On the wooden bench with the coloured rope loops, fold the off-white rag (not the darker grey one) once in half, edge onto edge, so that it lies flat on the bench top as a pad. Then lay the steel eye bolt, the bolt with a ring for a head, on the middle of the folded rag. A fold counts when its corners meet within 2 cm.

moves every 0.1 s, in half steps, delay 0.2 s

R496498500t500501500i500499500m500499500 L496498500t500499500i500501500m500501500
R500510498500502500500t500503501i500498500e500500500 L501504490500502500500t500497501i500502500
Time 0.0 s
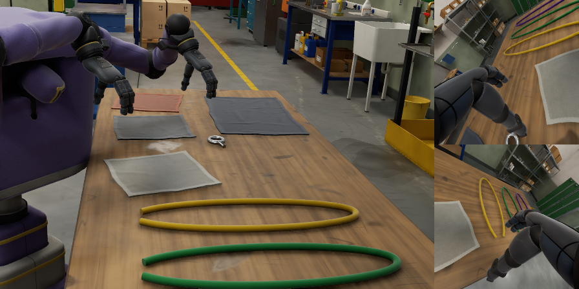C519 R442589568500600501580500440083t517489604i526592607m507592607e387550513 L492596640499600499420500560083t517511604i526408607m507408607e452593713

R506530492500504500500t500511503i500492501m500496501e500494502 L506514472500508500500t500492502i500506501m500503501
R515552487500508500500t500507501i500495500m500495500e502508500 L515526451500514500500t500496501i500502500m500502500
R521572481500510500500t500506501i500494500m500494500e508530502 L520538435500518500500t500489502i500506501m500503500e532500466
R523584479500512500500t500507499i500490499m500490499 L525544425500520500500t500496500i500503500m500503500e535524446
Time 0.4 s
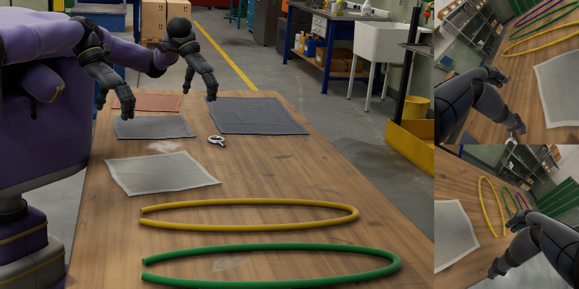C519 R443593567500600500579500439079t517494606i526589607m507589607e387550513 L493598636499600499422500563080t517507605i526411607m507411607e453592712

R523590479500512500500t500504500i500496500m500499500 L525548419500522500500t500497500i500505500m500505500e534540428
R523588481502512500500t500514500i500491500m500496500 L525546419500522500500t500499499i500509499m500509499
R523586481502512500500t500504500m500494500 L523548417500522500500t500498499i500505499m500505499
R521574483500510500500t500508500i500488500m500488500 L523550417500524498500t500497500i500509500m500509500
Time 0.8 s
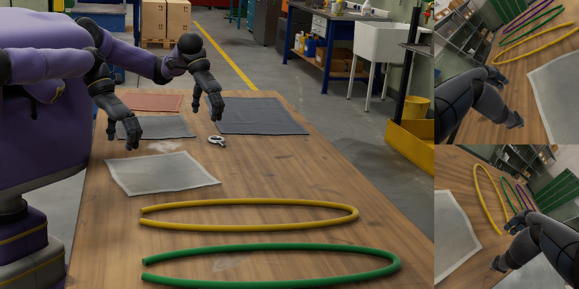C519 R449612563499600501573501432064t517502606i526581607m507581607e389558514 L499608619499600500433499574070t517501606i526415607m507415607e460595702

R515556487500508500500t500501500i500490500m500490500 L525550417500524498500t500494500i500505500m500505500
R506532492500506500500i500495500m500495500 L525546421500522500500i500505500m500505500
Rt500501500i500497500m500497500 L523544423500520500500t500495500i500505500m500505500
R498500500 L520536435500518498500t500496500i500505500m500505500
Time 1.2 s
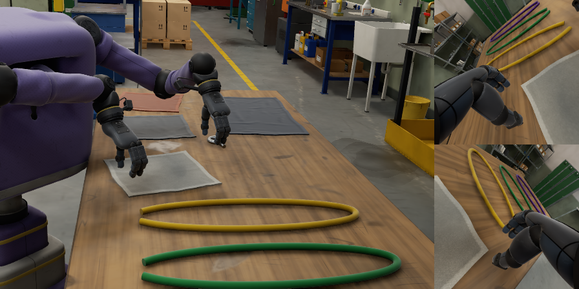C519 R453626560499600501568502427046t517509606i526571607m507571607e391567516 L505619601499600501447498585057t517497606i526424607m507424607e464603686

L515528449500514498500t500496500i500505500m500505500
Rt500502500 L508516468500508498500t500496500i500504500m500504500
Rt500504499i500495499m500497499 Lt500496500
Rt501510499i500492498m500495499 L496498498500500500500t500494500i500505500m500503500
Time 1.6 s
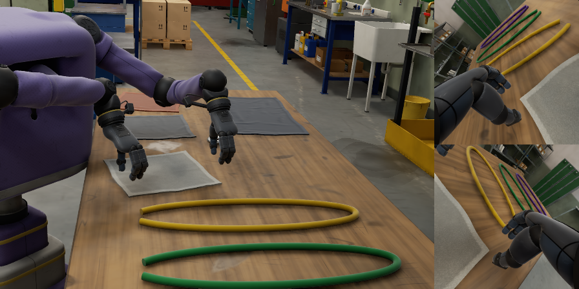C519 R454627560499600501568502426044t517510606i526569607m507569607e391568517 L509627588499600502458498591047t517492606i526429607m507429607e466606672

Rt500501500i500499500m500499500 Lt500487498i500510498m500505499
Rt500498500i500503500m500503500 Lt500497500i500503500m500502500
Lt500503500i500498500m500498500
R496496500
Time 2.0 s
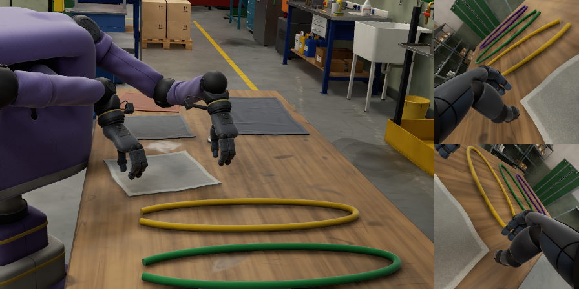C519 R454627560499600501568502426035t517515606i526565606m507565606e391568517 L509627588499600502458498591033t517483605i526435606m507435606e466606670

R494494500 L496494502
hold
L496494500
hold
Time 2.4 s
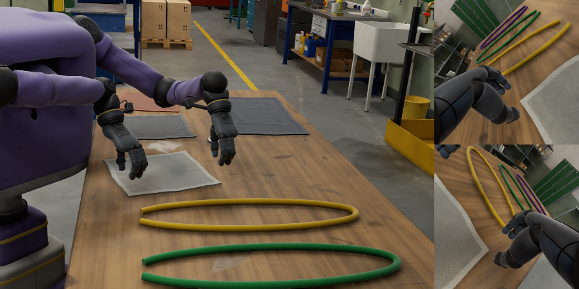C519 R453627560499600501568502426042t517512606i526569606m507569606e391568517 L509627588499600502458498591041t517488606i526432606m507432606e466606670

hold
R507510510 L485510491
R517524521e513534525 L473524482
R520538527500498500500e510560531 L471540480
R519546523e506572532 L475546482
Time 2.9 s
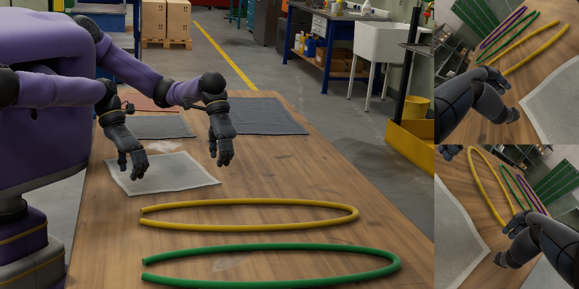C519 R455629561499600501568502426042t517512606i526569606m507569606e392568518 L507629586499600502458498591041t517488606i526431606m507431606e466606670

R511546517e500566526 L481544487
R504540508e495554518 L488536493
R500528504e495536512 L494526498
R498518502 L496518498
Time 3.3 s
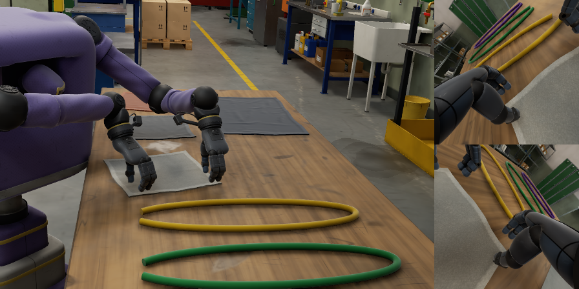C519 R459638566499600501568502427042t517512606i526569606m507569606e393581524 L503638583499600502458498591041t517488606i526431606m507431606e463611669

R498508500 L496508500
R498502500
hold
R496498500 L498498500
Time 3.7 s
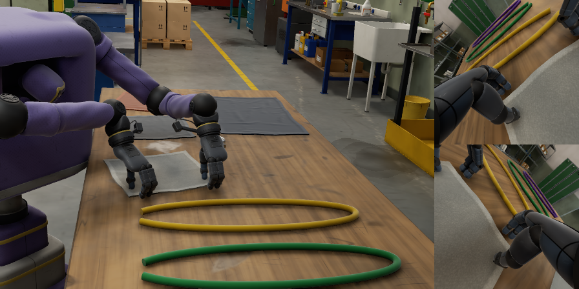C519 R459642566499600501568502427042t517512606i526569606m507569606e392586525 L503642583499600502458498591041t517488606i526431606m507431606e462613669

hold
R496502500 L498502500
R498506500e496516504 L496506500
R498506500
hold
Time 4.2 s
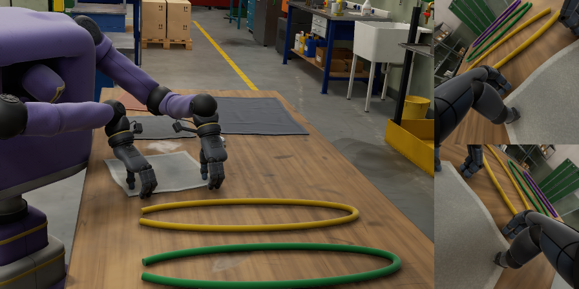C519 R459642566499600501568502427042t517512606i526569606m507569606e392586525 L503642583499600502458498591042t517489606i526431606m507431606e462613669

hold
R494506500t501504500i500498500m500499500 L496504504t500496500i500502500m500501500
R492506504t501512499i500493499m500496500 L496506506t501488499i500508499m500504500
R492506504t500505500i500495500m500495500 L494506508t502478496i500514497m500508499
R492506504t500504500i500490500m500490500 L494506508t502475495i500516496m500509499
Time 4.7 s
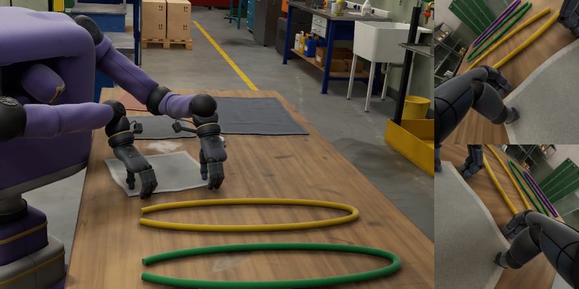C519 R459642566499600502568502427040t516513605i526568606m507568606e392588526 L503643583499600502458498591040t517488605i526432606m507432606e461613669

R494506502t501498500i500496500m500496500 L496506506t503472491i500519494m500510498
R492506504i500496500m500496500 L496504504t502477491i500518493m500509498
R490506505i500496500m500496500 L494502506t502483493i500516494m500507499
R490506505 L494500508i500515494m500506499
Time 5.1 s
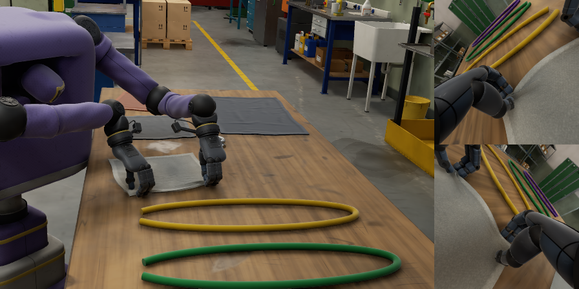C519 R458642567499600502568502427028t516517605i526560606m507560606e392588526 L502643584499600502458498591002t519463601i526446604m507446604e461613671

R490506507i500496501m500496501 L493500510t501486494i500516494m500507499
R490506507i500496500m500496500 L493500510t501485493m500508498
Rt500505500i500496499m500498500 Lt501487494
Rt501519496i500488495m500494497 Lt500489496i500514495m500507499
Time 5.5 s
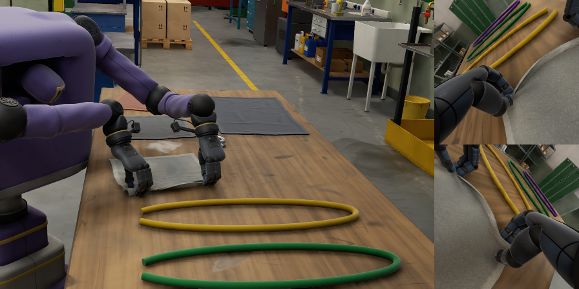C519 R457642568499600502568502427024t517518605i526557607m507557607e392588526 L501643585500600501458499591000t519462601i526447605m507447605e461613672

Rt503529491i500482491m500490496 Lt501487495i500515494m500507498
Rt503530489i500481490m500490496 Lt501482492i500518492m500510497
Rm500493498 Lt502480490i500519490m500510496
Rt502519492i500485493 Li500520490m500511496
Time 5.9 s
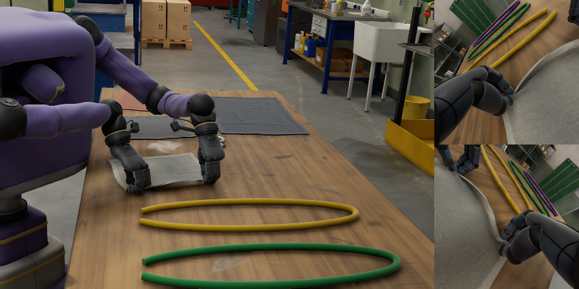C519 R456643569499600502568502427001t518532602i526548603m507548603e392588526 L501643586500600501458499591000t519462602i526448606m507448606e461613673

Rt502520492i500484493m500493498 Lt502480489
R498496498t502520491m500492498 L496498502t502479489
R500488500t503522490i500482491m500491497 L494490502i500520489m500512495
R500478500m500490497 L494478500i500521489
R500468502t503523489i500481490m500490496 L494468498
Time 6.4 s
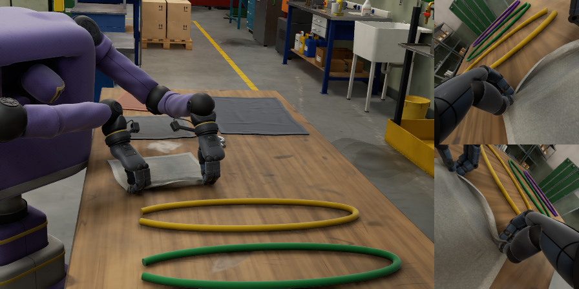C519 R457642569499600502568502427000t518533603i526548605m507548605e392588526 L501643586499600502458498591000t519462603i526449606m507449606e461613673

R498464502t503524489m500490496 L494464500t502478488
R498464500i500481489m500489495 L496464500
R498476500t503525488 L496476500
Ri500480489
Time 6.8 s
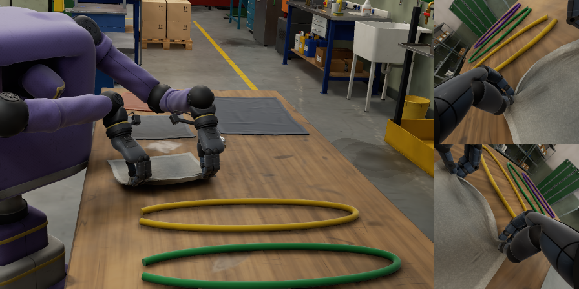C519 R457636569499600501568502427000t518532603i526547606m507547606e393585526 L500637586499600502458498591000t519462603i526449606m507449606e462612672

hold
Rm500489495 Lm500512495
Rt503526488i500480488m500489495
L498496500
R498496498t503527487i500480488m500488494 L498496498i500521488
R505490486 L503490486
R512482471500498500500i500479487 L510484471t502477487
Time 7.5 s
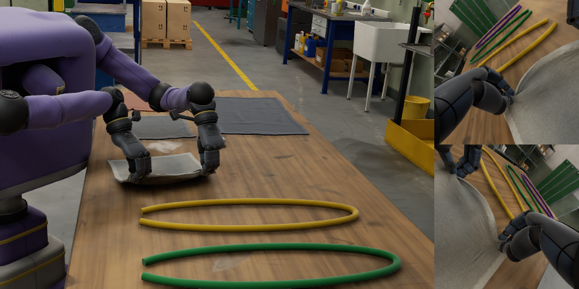C519 R457635569499600501568502427000t518532604i526547606m507547606e393584526 L501635586499600502458498591000t519463603i526450607m507450607e463611672

R519472453 L517472453
R524464441500496500500 L524464441
R528456436500496498500e490478471 L526456435498500500500
R528452436498496498500e490478473 L526454435
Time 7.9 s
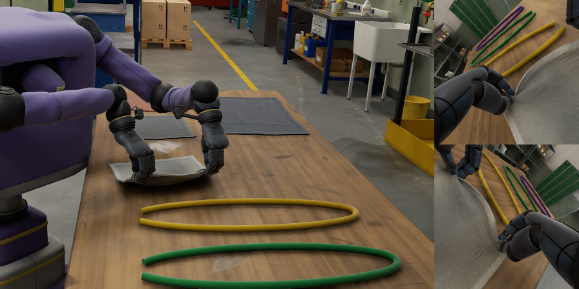C519 R461631562499600501569502428000t518532604i526547606m507547606e392581523 L504631578499600502458498591000t519463603i526450607m507450607e465609666

R523448445498494498500 L521448445498500498500
R514446463498492500500 L514446461
R494460508500492498500 L494462508
R473480552500494498500 L473480550
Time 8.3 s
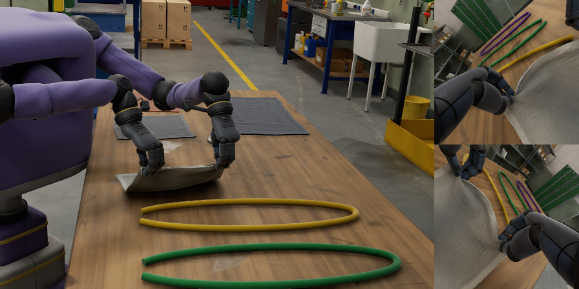C519 R467621549500600500572501431000t518532604i526547606m507547606e390576517 L509621566500600501458499591000t519463603i526450607m507450607e468603651

R468492566498496500500 L468490564498500500500
R475494555498496500500 L473494552498500500500
R484498527 L484498527
hold
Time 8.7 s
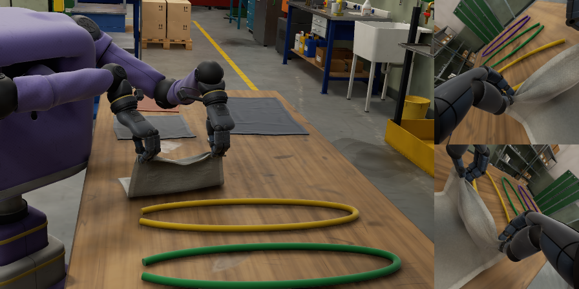C519 R463617558500600500575500434000t518532604i526547606m507547606e391573517 L505617575500600500458500591000t519463603i526450607m507450607e469603657

hold
hold
hold
hold
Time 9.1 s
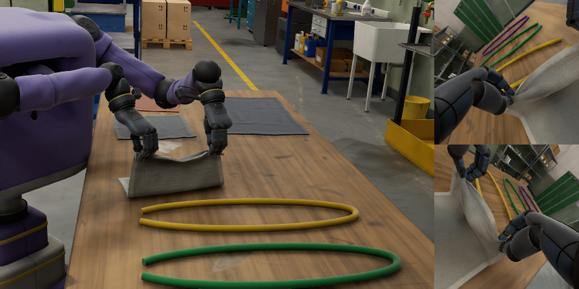C519 R462617560500600500575500434000t518532604i526547606m507547606e392573518 L504618577500600500458500591000t519463603i526450607m507450607e468604661

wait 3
R493502510498498498500 L491500509492500496500
R489506521494496498500 L487506521485500491500
R482516533488494495500 L482516535477500489500
R480524539486494495500 L479524543471500486500
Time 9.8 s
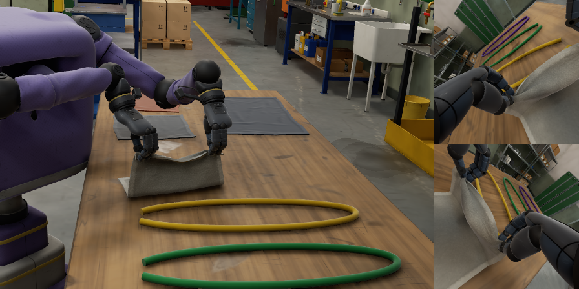C519 R461617561501600499576499435000t518532604i526547606m507547606e392573519 L504618577501600498458502591000t519463603i526450607m507450607e468605662

R475536547486494495500e512524531 L477534549469500486500
R475542549486494495500e512530535 L475542551469502484500t502477488
R473552548486492495500e508540537 L475552551471502486500
R473558546488494495500e504554538 L475556551475500488500m500512494
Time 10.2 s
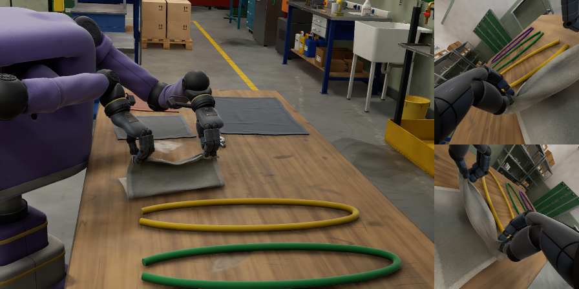C519 R458623569504599490578491438000t518532604i526547606m507547606e394576524 L500623586510597478459524588000t519462603i526450607m507450607e459612680

R476554541492496496500e500554536 L477550543481500491500
R482544531494498498500e496548530 L484542533488500493500t502477487
R487530519e493536520 L489528519494500496500
R489522513e493530514 L491520513
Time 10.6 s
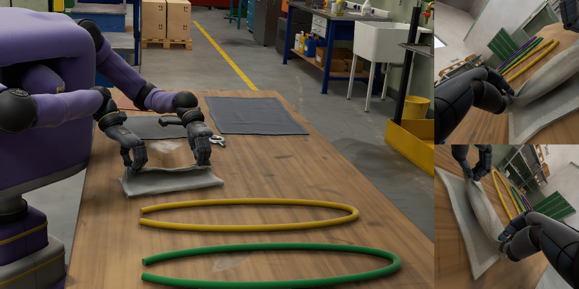C519 R453635579508598482580483443000t518532604i526547606m507547606e395586532 L496635596518590460462544582000t519462603i526450607m507450607e446617697

R494510506 L494508508498500500500
R496502502
L498498500
hold
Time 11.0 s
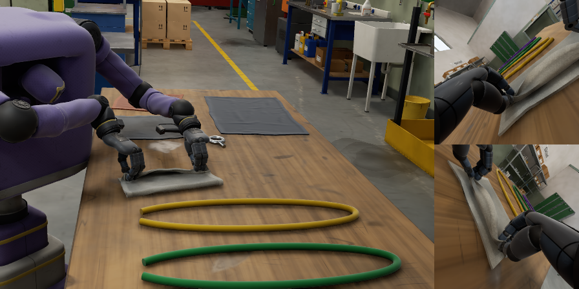C519 R451640582508598481580482443000t518532604i526547606m507547606e394592535 L495640599520588457463547580000t518462603i526450607m507450607e442617701

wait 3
Rt502523489i500482489m500490495 Lt502481490i500518490m500510495
Rt500506498i500498497m500503499 L498494500t500498498i500504496m500498498
R498496500t499486501i500516500m500516500 Lt498520503i500487500m500487500
R498494500t499478502i500521500m500520500 L498492498t498527503i500481500m500485500
R498492500t499475501i500522500m500520500 L496490498t499529502i500480500m500483500
R496490500t499486501i500512500 L496488500t500516500i500489500m500489500
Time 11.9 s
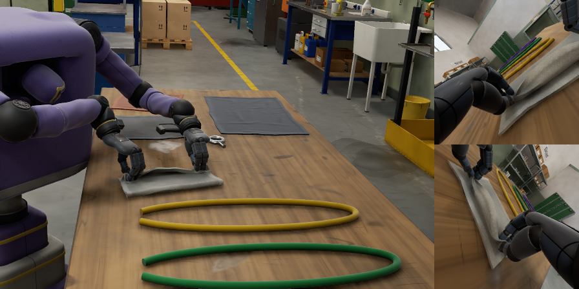C519 R451640582508598481580482443004t518532604i526551606m507551606e394592535 L495639599520588457463547580001t518464603i526448606m507448606e442617701

R496484500i500505500m500505500 L496482500t500506500i500496500m500496500
R498476500t499500500 L496474500t500501500
R498464498t500501500i500499500m500499500 L498464500
R498456500 L498456500
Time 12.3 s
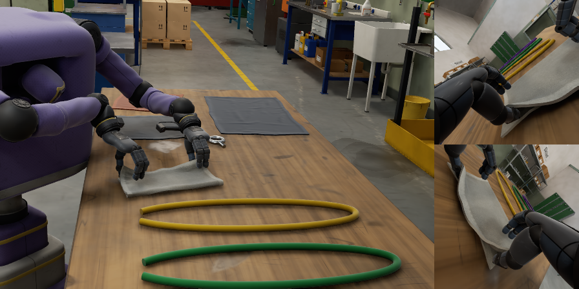C519 R451638582508598481580482443045t517510606i526570606m507570606e394591535 L495638599520588457463547580044t517490605i526430606m507430606e443616701

R498450500 L496450498
R496450500 L496450500
R496468500 L496466500
hold
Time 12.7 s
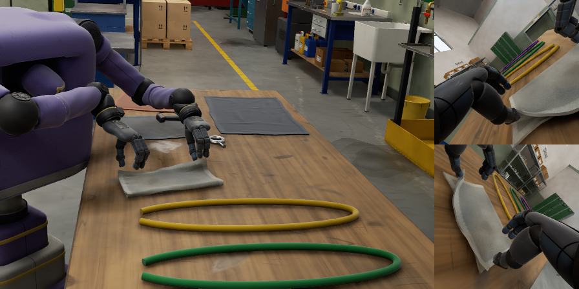C519 R451630582508598481580482443043t516511606i526569607m507569607e396587534 L495629599520588457463547580043t517490606i526431607m507431607e445614702

R498496500
Re498508500
hold
hold
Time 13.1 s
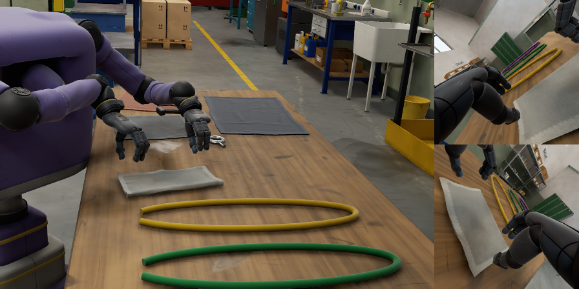C519 R451626582508598481581482443043t517511606i526569607m507569607e396585534 L495625599520588457462547580043t517490606i526431607m507431607e446613702

R491492481502500500500 L501496516504508500500t500503500i500497500m500497500
R482484459504500500500t500501500i500499500e487482455 L506496536508516502500t500505500i500494500m500494500
R476476438506498502500e478470433 L511496557510522503500t500507500i500493500m500493500
R471472424508498502500e471454418 L512496569512526505500t500505500e515426545
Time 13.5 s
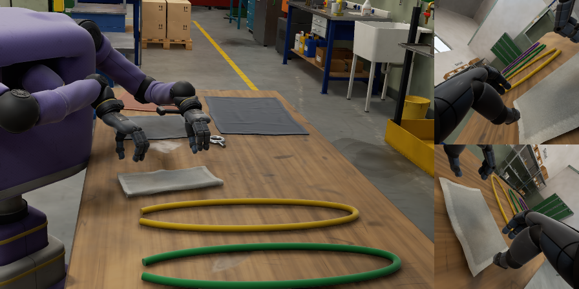C519 R451625581508598482580483443043t517511606i526569607m507569607e395585532 L495625600519589458464546581044t517490606i526430607m507430607e447611703

R469470414508500502500t500505500i500497500m500498500e463432412 L515496575514530505500t500508500i500493500m500493500
R467468410508500504500t500500499i500499500m500499500e455418413 L515496577514532503500t500505500
R467468412510500505500t500504500i500497500m500498500e443440418 L513496577514534501500t500508500i500492500m500492500
R465468412510500505500t500500499i500499500 L511496577514534501500
